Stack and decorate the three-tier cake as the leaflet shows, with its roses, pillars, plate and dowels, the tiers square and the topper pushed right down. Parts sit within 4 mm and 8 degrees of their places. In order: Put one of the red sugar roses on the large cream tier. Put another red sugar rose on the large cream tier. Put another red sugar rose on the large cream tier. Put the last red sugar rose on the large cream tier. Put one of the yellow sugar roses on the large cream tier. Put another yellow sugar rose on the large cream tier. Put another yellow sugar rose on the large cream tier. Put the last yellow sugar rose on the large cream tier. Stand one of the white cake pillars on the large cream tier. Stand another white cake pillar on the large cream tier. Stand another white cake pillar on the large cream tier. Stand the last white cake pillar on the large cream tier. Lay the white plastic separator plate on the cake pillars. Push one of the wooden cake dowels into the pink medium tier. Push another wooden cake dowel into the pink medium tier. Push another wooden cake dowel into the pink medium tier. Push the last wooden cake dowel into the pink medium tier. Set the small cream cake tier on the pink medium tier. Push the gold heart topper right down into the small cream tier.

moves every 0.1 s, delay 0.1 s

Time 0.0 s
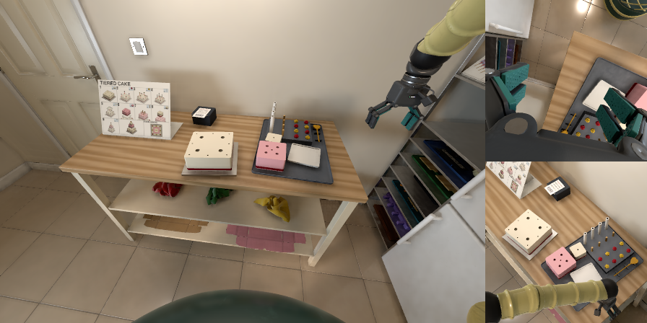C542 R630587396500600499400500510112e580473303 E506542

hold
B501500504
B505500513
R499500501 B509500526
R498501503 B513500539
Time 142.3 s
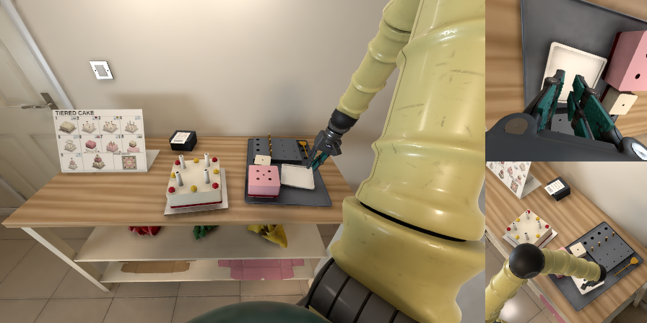C538 R579628409474596505406473519016e573475338 E463538

R516517503e502513516
R506509501e503507507
Re501502502
hold
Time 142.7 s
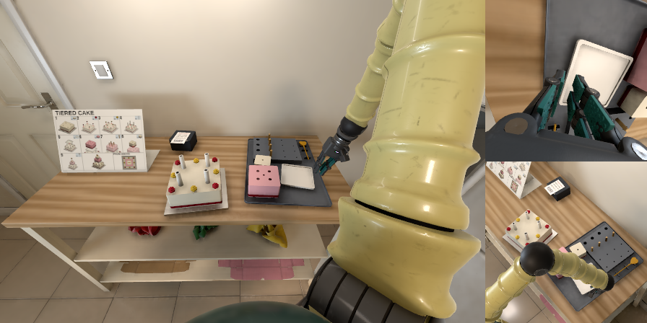C538 R588636410473596505406473520016e575481345 E463538

R499499499500500500500
R498501500
R495509499
R490518498500499500500
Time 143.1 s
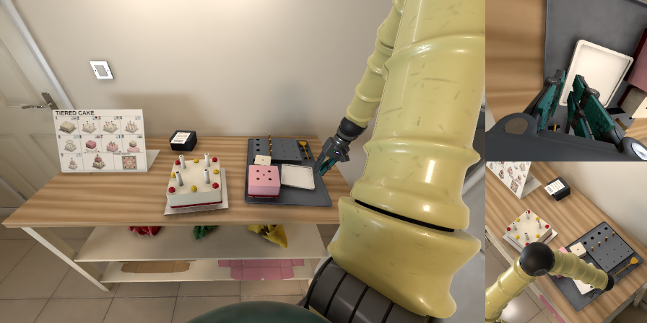C538 R588636410473596505406473520016e575481346 E463538

R490521498
R494519500
R496513500
R497507500
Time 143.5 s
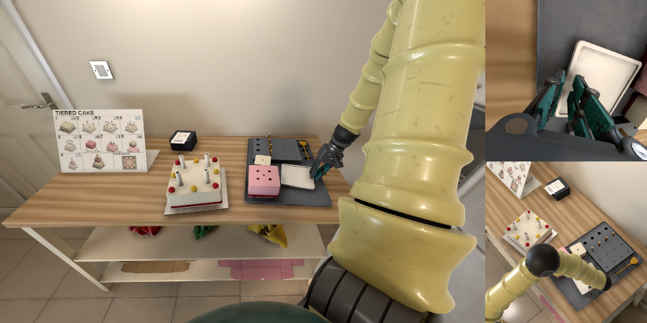C538 R584644410473596505406472519016e577485350 E463538

R498503499
hold
hold
R500499499500500500483
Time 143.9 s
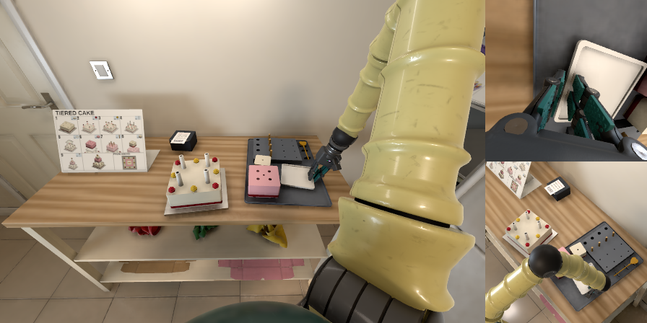C538 R583647410473596505406472519016e578487351 E463538

hold
hold
R499500500
hold
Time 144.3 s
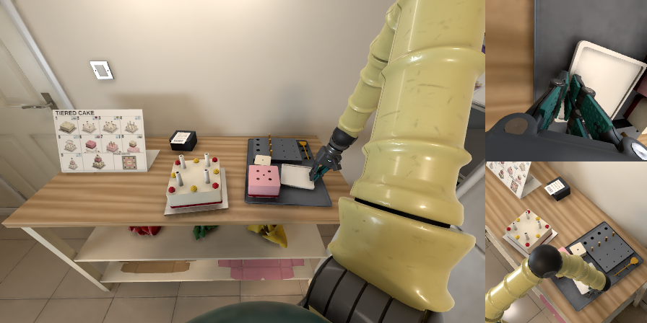C538 R584646410473596505406472519006e578486351 E463538

hold
R500496500
R500490500
R499481499
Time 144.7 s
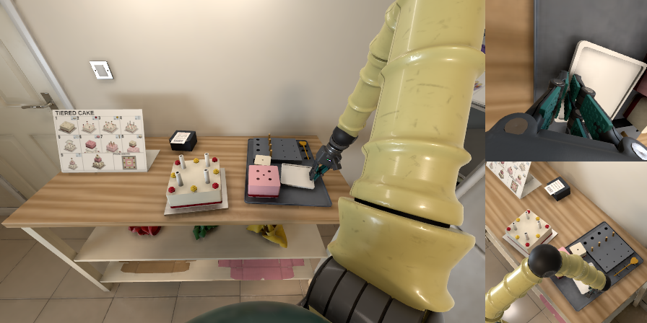C538 R584645410473596505406473519006e578486351 E463538

R499473499e486485487
R499471499e485484486
R499474500e488486488
R500483500e492491491
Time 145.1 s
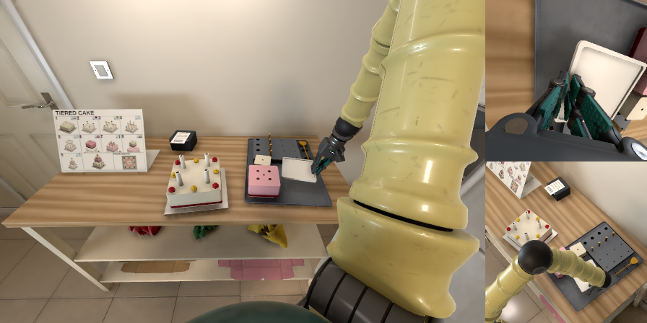C538 R583634410473596505406473519006e573480346 E463538

R500492500e497497496
Re500499499
hold
hold
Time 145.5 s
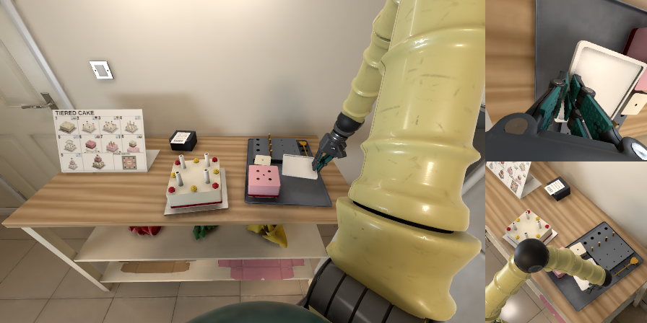C538 R583631410473596505406473519006e570478343 E463538

hold
hold
R499499499
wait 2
R500499499
hold
R499497499
R497488499
R492477499501499500500e477489491
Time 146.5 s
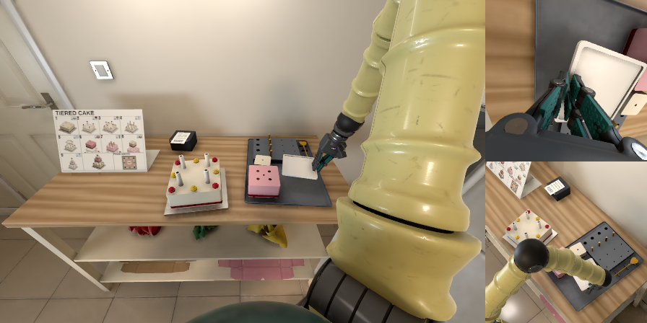C538 R583631410473596505406473519006e570478343 E463538

R481468497501498500500e460484488
R467464496500497500500
R457466495500496500500
R453471494500496501500
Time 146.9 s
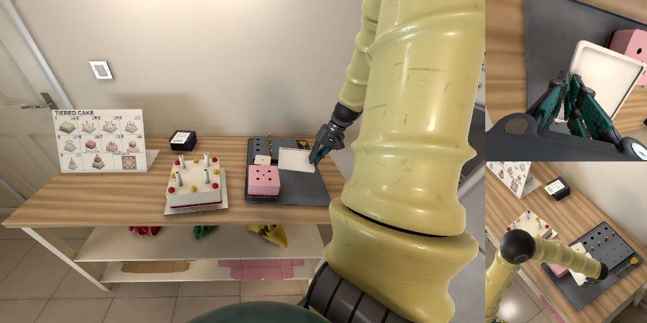C538 R575619409473596505405473516006e556471337 E463538

R451477494499496501500
R448480495499496501500e465490482
R446483494500495501500e466492483
R446485494500495501500e470493482
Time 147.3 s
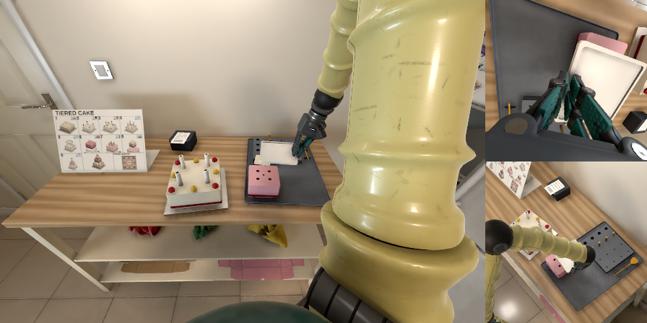C538 R553608406473596503404473511006e540465328 E463538

R446487494500495501500e472494483
R445489495500495501500
R444491494500496501500
R445492494500496501500
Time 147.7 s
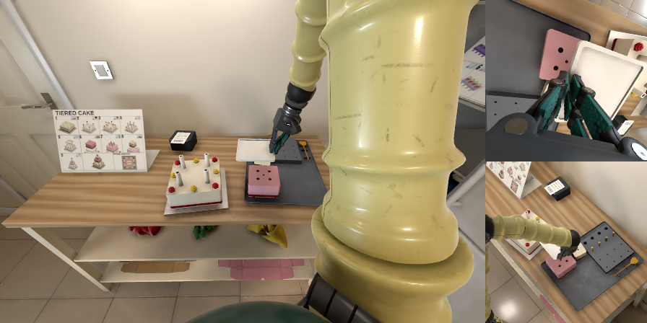C538 R530603404473596501404473503006e526462320 E463538

R445493494500495501500e473500487
R444494494500495501500e472502488
R444497494500495501500e474503490
R444498494500495501500e476504491
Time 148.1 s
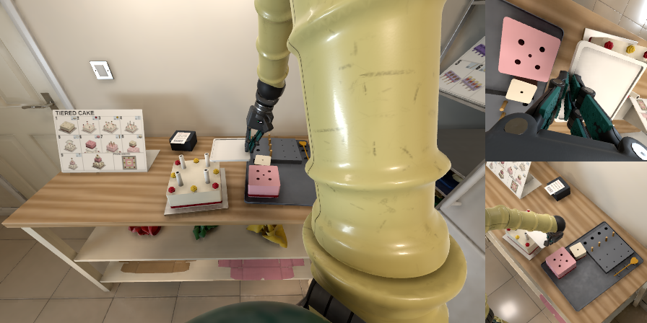C538 R505600401473596499404473497006e513462314 E463538

R445499495500496502500e477505493
R447502495500496502500e478505495
R454505495500496501500
R465508497500497501500
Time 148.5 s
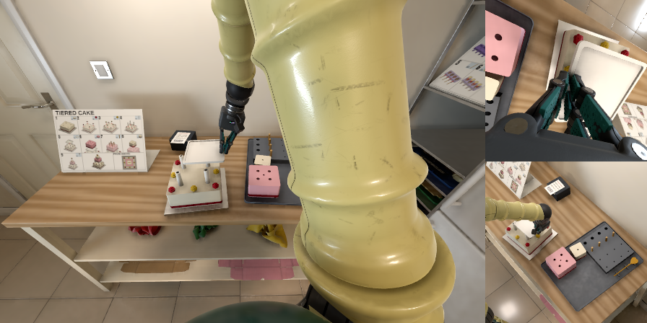C538 R481600398473596497404473490006e500465310 E463538

R480511499500498501500
R492513500
R498508500
hold
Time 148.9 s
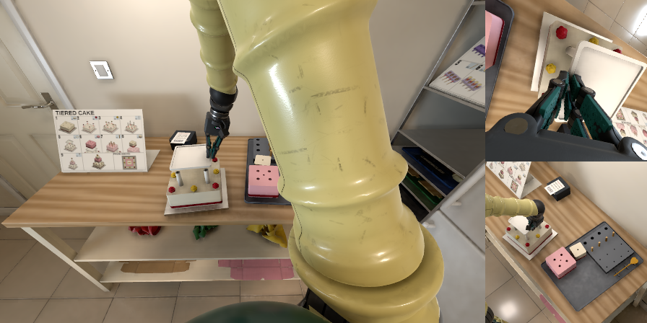C538 R471605397473596496405473487006e496467312 E463538

hold
hold
hold
R500500501
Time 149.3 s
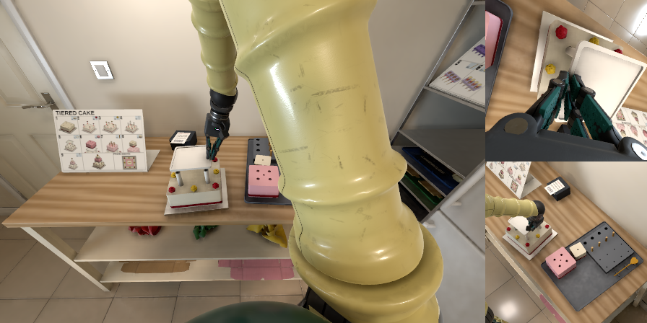C538 R471605397473596496405473487006e496467313 E463538

hold
R500500500
hold
hold
hold
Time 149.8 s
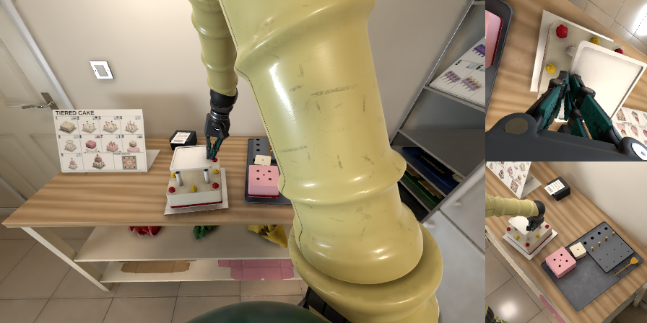C538 R471606398473596496405473487006e496467313 E463538

R502502500
R503505500
R503507500
R501507500
R500507499
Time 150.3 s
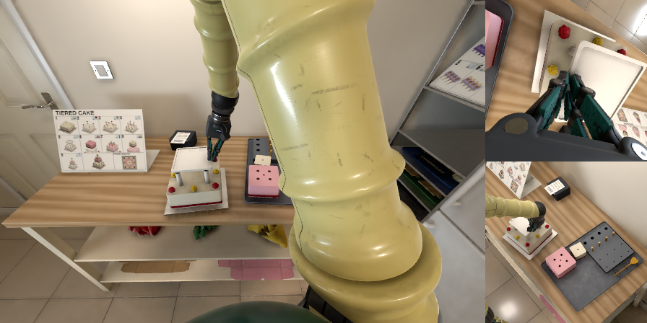C538 R472608398473596496405473487006e497468315 E463538

R500507499
R500507499
R499507500501500499515
R498507500501500499510
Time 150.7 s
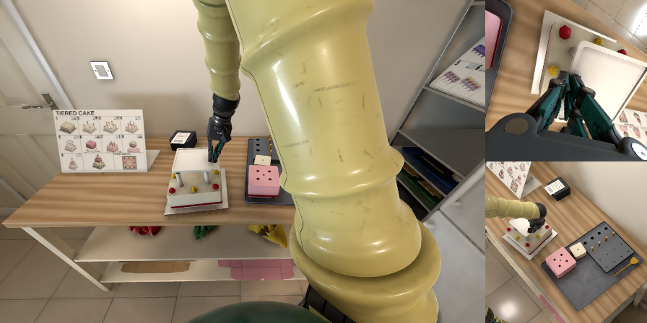C538 R472609398472596496405472487006e498468317 E463538

hold
R500502500
hold
hold
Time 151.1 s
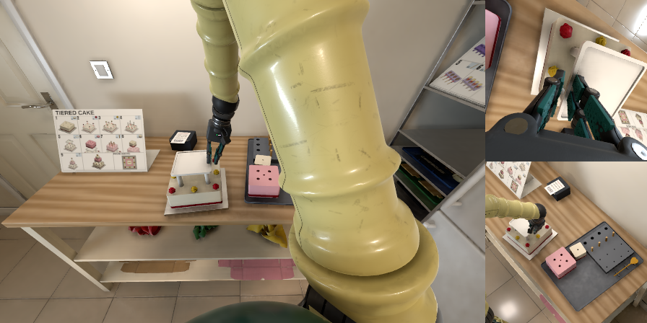C538 R472611398473596496405472487016e497469317 E463538

hold
hold
hold
R500490500
R502481502500499500500e499495488
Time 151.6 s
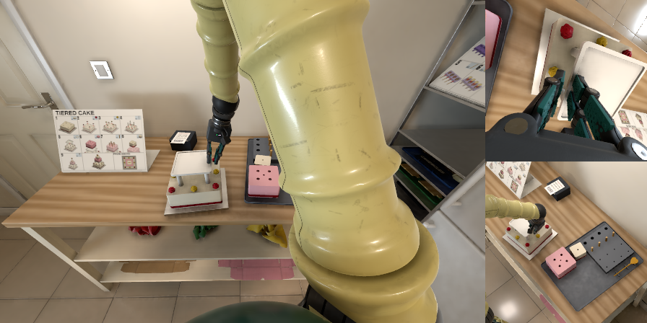C538 R472611398473596496405472487016e497469317 E463538

R511479507500497499500
R521484514500494497515
R531493524500492496500
R538500530501491496500e511506523
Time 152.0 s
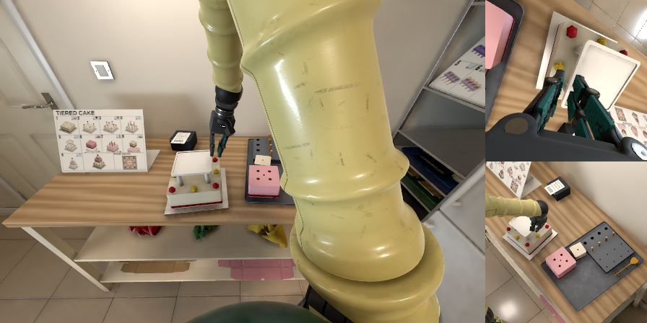C538 R477603401475597495405474482023e499467315 E463538

R540504530501490495500
R540507529502489495500
R540510530502489495500
R541512530502490495500e511513529
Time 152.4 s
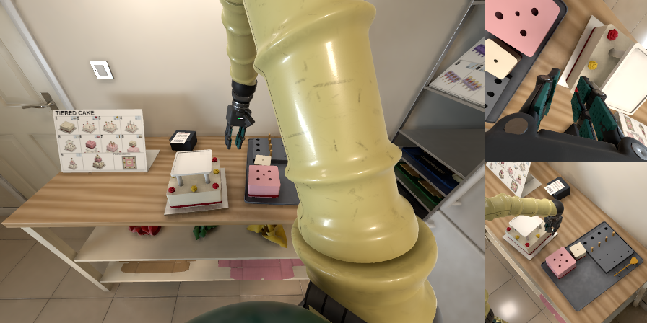C538 R494604414482598494407481468031e505470326 E463538

R540514530502490495500
R539515529503490495500
R538516529503490495500
R539517529503490495500e513516527
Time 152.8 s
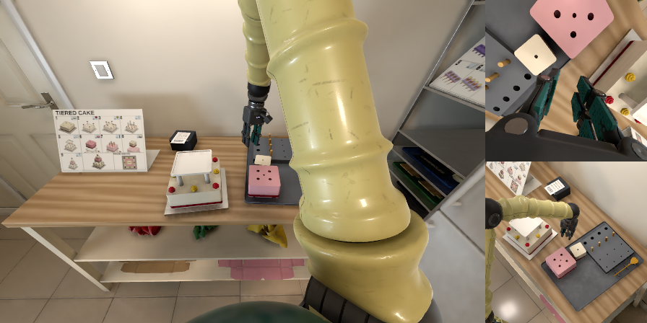C538 R512610428489599494413488453031e512476339 E463538

R538519529504490495500e513517526
R537521527504490496500e515518526
R535523525503491496500e516518526
R531525524503492496500e515519525
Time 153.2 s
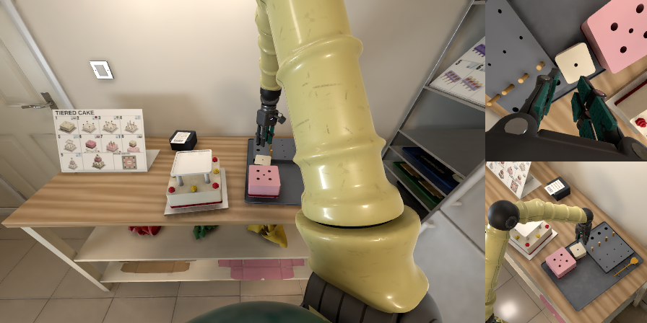C538 R529618440496600497420495440031e519483351 E463538

R520524516503495498500e510516519
R509519507502497499500e505511513
R503509502
R500502500
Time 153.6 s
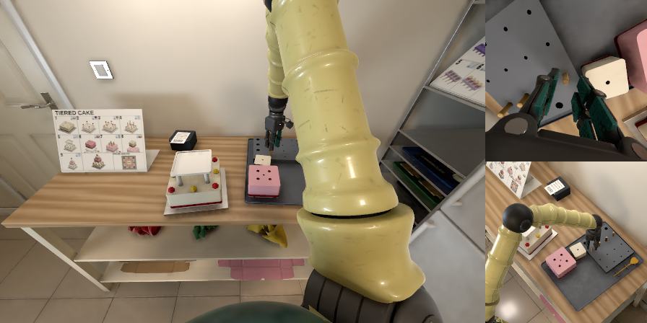C538 R539629447499600499426499433031e524490359 E463538

hold
hold
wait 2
R499499499
hold
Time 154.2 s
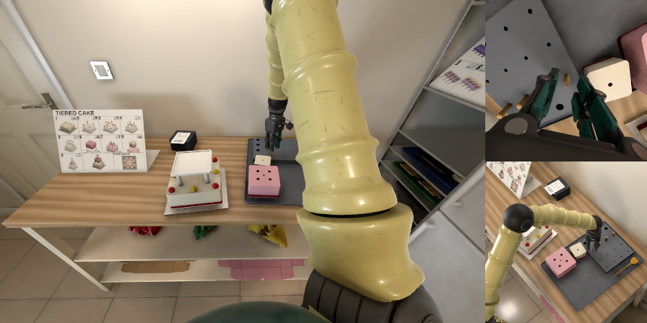C538 R539630448500600500426500433031e524491360 E463538

R499499499
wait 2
R499510500
R498520499
R499523500
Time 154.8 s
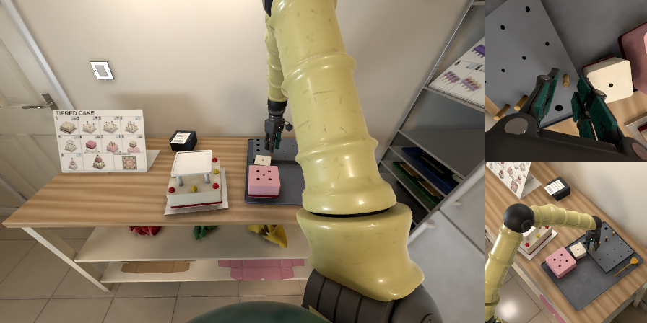C538 R538632448500600500426500433031e524491361 E463538

R500518500
R500509499
hold
hold
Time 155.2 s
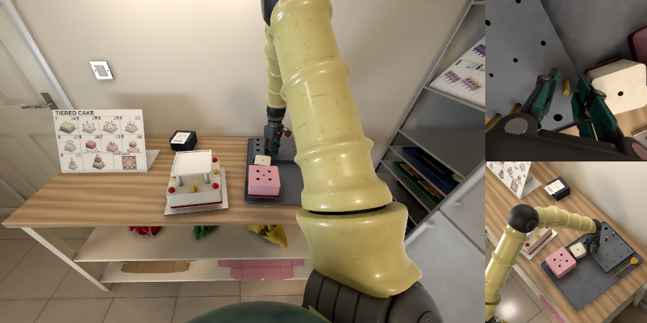C538 R538639448500600500426500433031e524495364 E463538

R500500499500500500469
hold
hold
hold
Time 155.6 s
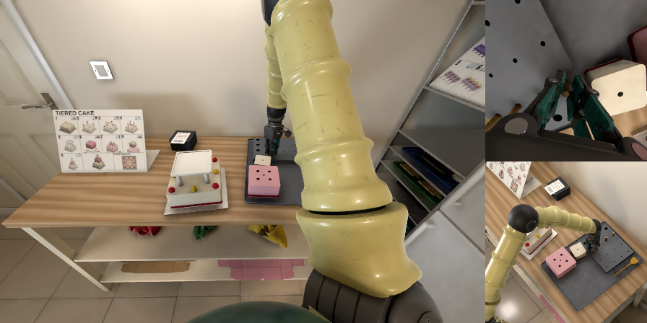C538 R538639448500600500426500433005e525495364 E463538

R499499500
hold
R500497500
R500486499
R500475499
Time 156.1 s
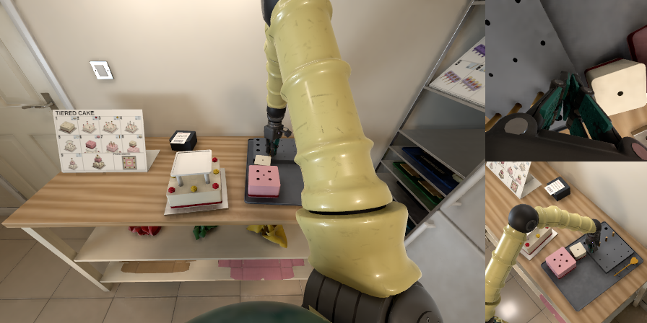C538 R538639448500600500426500433003e525495364 E463538

R499468499
R499470499
R500481500e495493491
Re495499497
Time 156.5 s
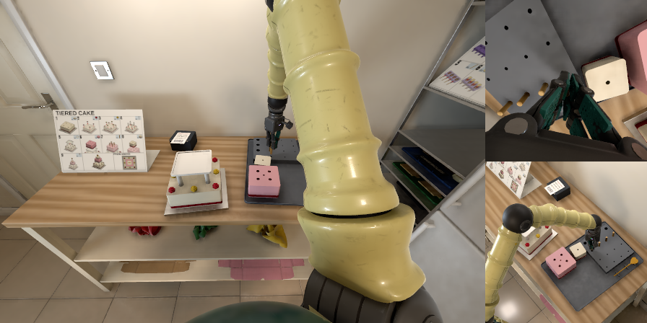C538 R538627448500600500426500433003e525489359 E463538

hold
hold
hold
hold
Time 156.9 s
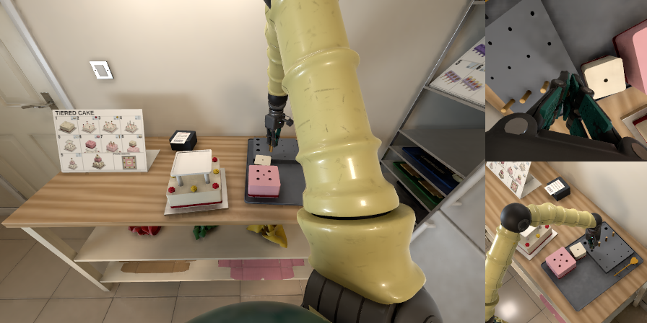C538 R538625448500600500426500433003e523488358 E463538

R496492492
R491485483
R486480471
R482479463
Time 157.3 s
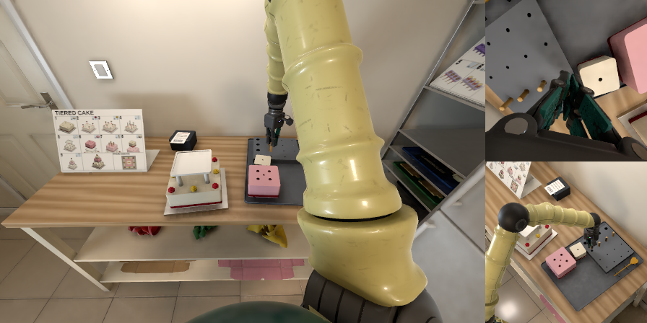C538 R536622444500600500426500433003e522485354 E463538

R481482460
R480486458
R479490456
R479493456e485483468
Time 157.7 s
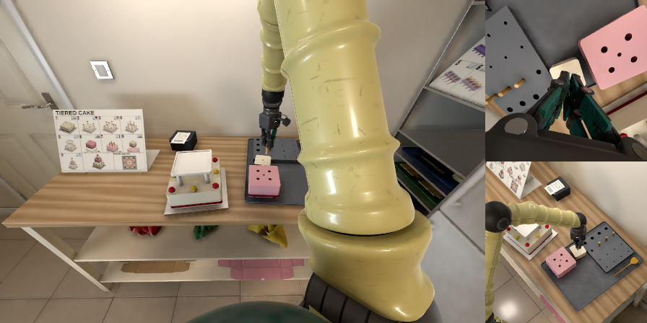C538 R529615427500600501426500433003e518475340 E463538

R481497459e485487472
R483502465
R489507477
R495509488
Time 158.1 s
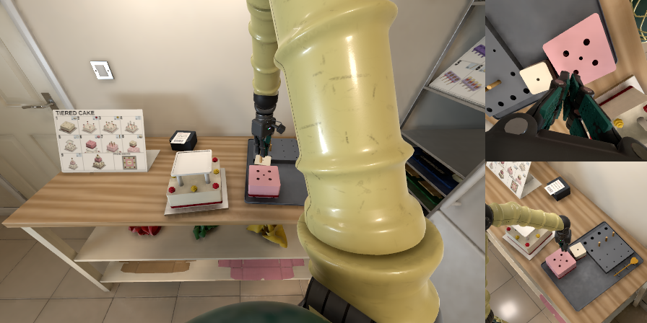C538 R520614410500600501426501433003e512469327 E463538

R498507496
R499503499
hold
hold
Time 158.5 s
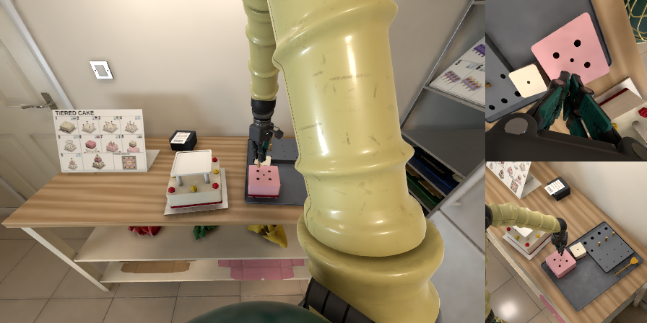C538 R519616407500600500426500433003e511469327 E463538

R499507499
R498513498500499500500
R498512499
R499508500
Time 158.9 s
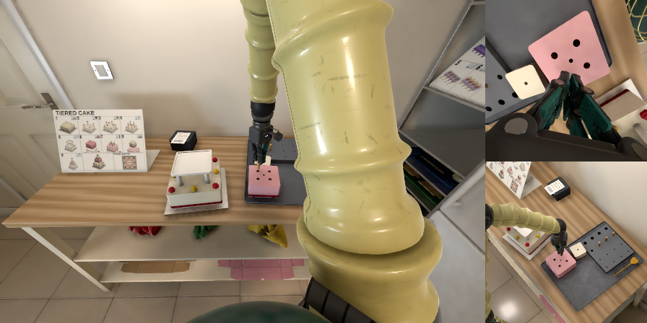C538 R518619406500600500426500432003e511470329 E463538

R500508499
R500511500
R500513500
R499513500499500499500
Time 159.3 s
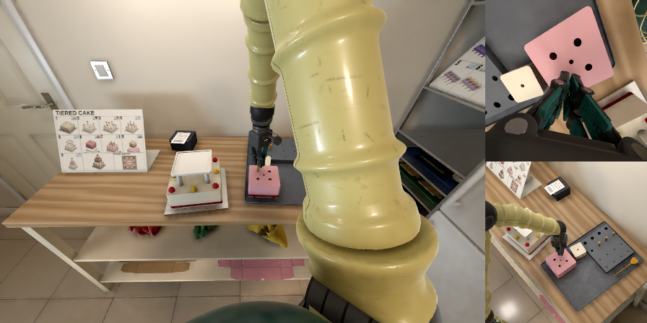C538 R518624406500600500426500432003e512471332 E463538

R498508502495500495500
R495502505491500491500
R492499507488500489500e450525507
R492498508488500488500
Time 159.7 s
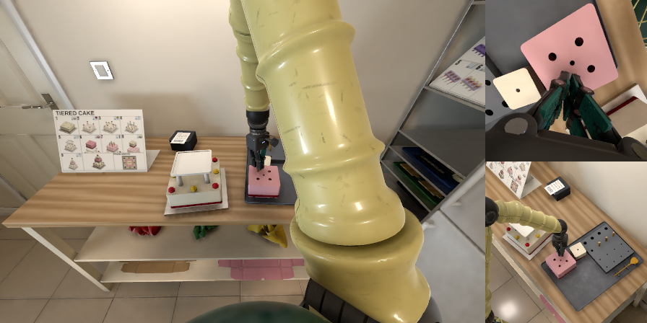C538 R517627407507599492426500432003e503477336 E463538

R493497508489500489500
R494497506490500491500
R497497503494500494500
R500495500
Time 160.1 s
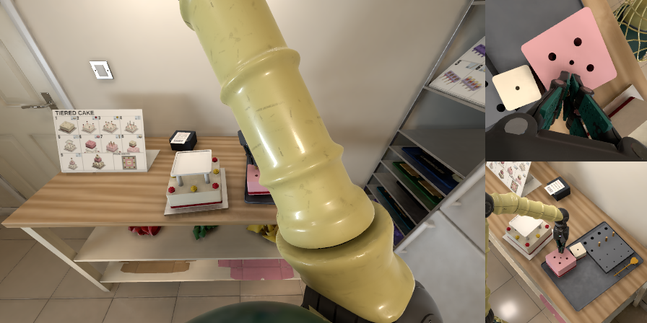C538 R514626411522594475426500433003e486488339 E463538

R501492499
R500488499
R499482500
R498473500
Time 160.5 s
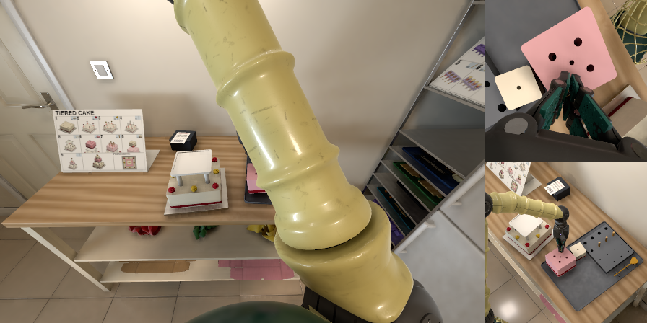C538 R514623411523594475426500433003e486487338 E463538

R492460502499499500500e498488482
R484452504499498500500
R474452506500497500500
R467456508501497500500
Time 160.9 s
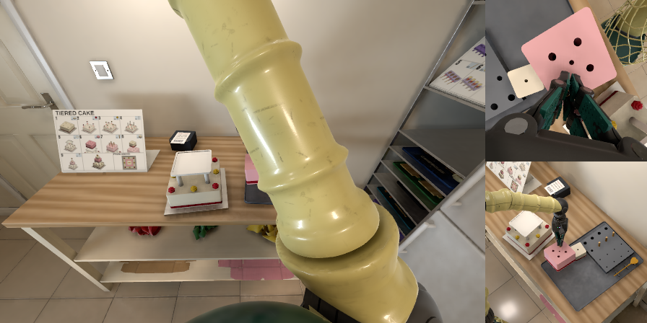C538 R511608412523594475427500432003e486481330 E463538

R463460510501497501500
R460464511501496501500
R456468512501496501500e488502490
R453471512501496501500e486505493
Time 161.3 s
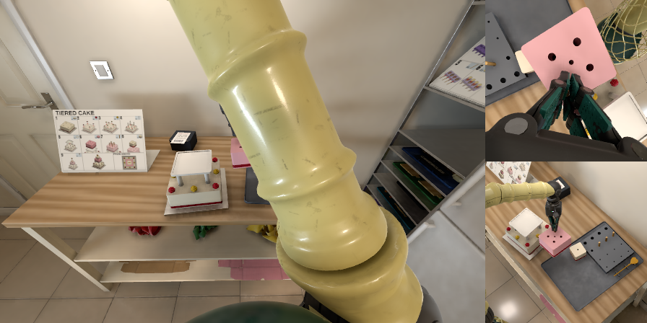C538 R495591416522595479431500428003e484478323 E463538

R451475512501495501500e487506497
R451479513502495502500e488508500
R455487512502496502500
R461495510501497501500
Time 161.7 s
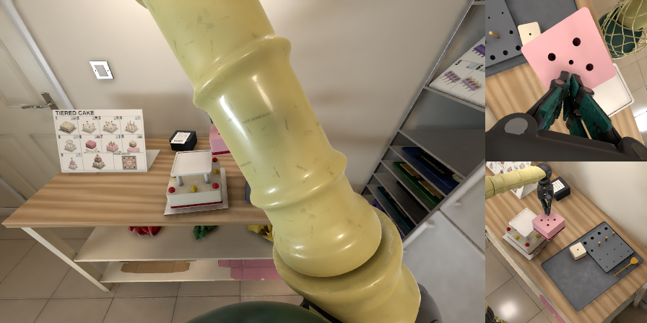C538 R474580421521596483436500423003e479480321 E463538

R473504507500497501500
R485509504
R495506501
R500501500500500499500
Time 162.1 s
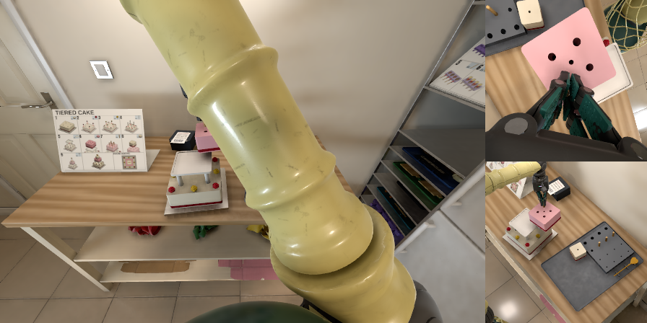C538 R461581425519597485439500421003e476484323 E463538

hold
hold
hold
hold
R500498499499500499500
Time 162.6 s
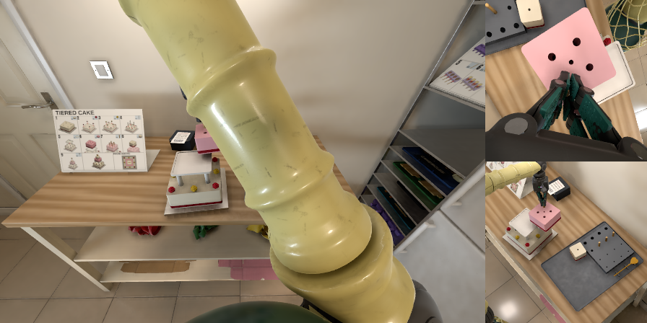C538 R461582425519597486439500421003e475484323 E463538

R501498499
hold
hold
hold
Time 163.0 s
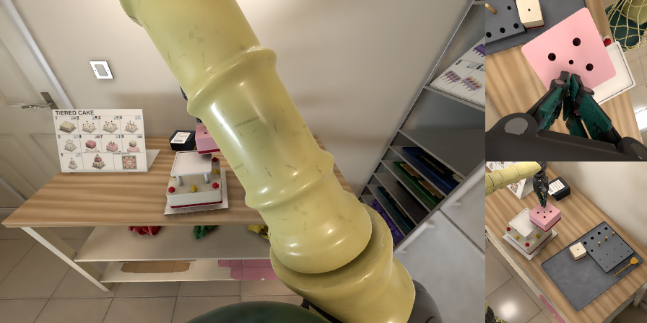C538 R461583425519597485439500421003e475484323 E463538

R492497489
R484497479499501499500e499493486
R477497470500502499500e504488483
R474498465e510484483
